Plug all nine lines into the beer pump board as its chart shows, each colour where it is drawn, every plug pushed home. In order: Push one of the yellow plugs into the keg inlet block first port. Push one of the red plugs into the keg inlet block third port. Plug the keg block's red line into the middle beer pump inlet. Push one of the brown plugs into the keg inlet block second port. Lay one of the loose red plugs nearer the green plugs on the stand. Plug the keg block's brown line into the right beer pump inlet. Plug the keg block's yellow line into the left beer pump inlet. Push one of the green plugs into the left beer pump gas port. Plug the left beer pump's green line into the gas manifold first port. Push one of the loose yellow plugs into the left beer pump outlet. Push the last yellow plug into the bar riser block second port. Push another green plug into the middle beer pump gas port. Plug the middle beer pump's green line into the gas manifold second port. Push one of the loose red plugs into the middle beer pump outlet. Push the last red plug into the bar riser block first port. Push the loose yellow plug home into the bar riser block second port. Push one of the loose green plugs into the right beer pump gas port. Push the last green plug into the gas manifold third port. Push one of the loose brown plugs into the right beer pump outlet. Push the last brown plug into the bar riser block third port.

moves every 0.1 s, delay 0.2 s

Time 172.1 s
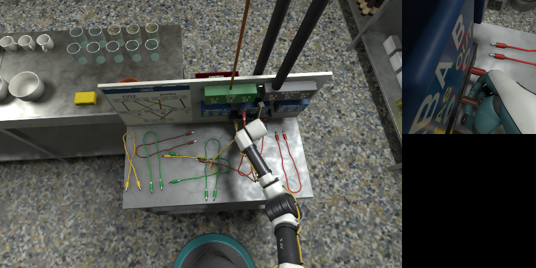C569 R553775365454577544587550503002t517535606i518558609m506545563r490543556l478542551e568723262

Rt503516491i504483489m500500502r500499502l501500501
Rt501503498i501497496m500499506r500499504l500499503
Rt500494502i499507499m500497509r500498508l501498507
Rt500492502i499508499m500499509r500499504l500499504
Rt500491502i499507499r500500502
Rt500497499i499506499r500500503l500500502
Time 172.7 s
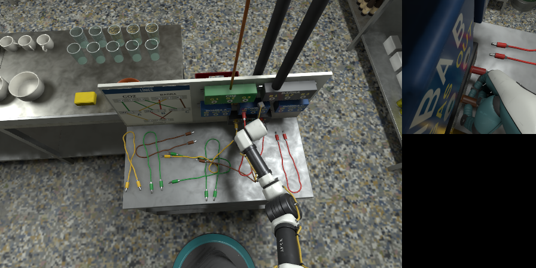C569 R552775365454577544586550503008t517530607i518563608m506542571r490541562l478540557e568723262

Rt500500499m500501503
R504497498m500501504r500500504
R512490494500501500500i500505500m500501504r500499504l501500501
R521480488500502500500
R530467479
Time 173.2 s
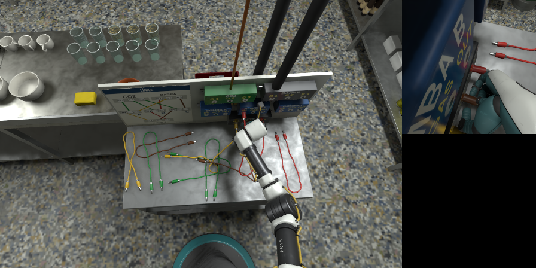C569 R552774364453576545586551504013t517527606i517566607m506544575r490541567l478540559e570723261

R535459470500500496500i499506500m500500499r500500499l500499501
R536475463498499488500i499500500
R542492462498501478500i500497500r500500498
R547502463499502470500
R548500464501502468500i500498500
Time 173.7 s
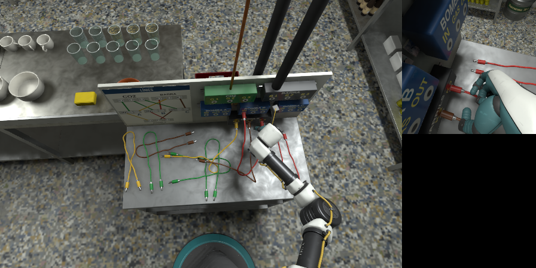C569 R570763351465582545592538501015t517527606i517569607m506544575r490540567l478539560e597710256

R546496465503501467500
R545494466505499468500i500499500
R543499470505495472500
R539509478504492478500
R526525497500492492500
